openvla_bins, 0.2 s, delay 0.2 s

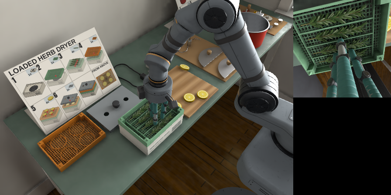R 39 78 990, 1 67 74, 22 -73 65, 32. Base. Camera 888, 0 -67 -74

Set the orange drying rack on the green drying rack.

128 128 128 128 128 128 72 128 128 128
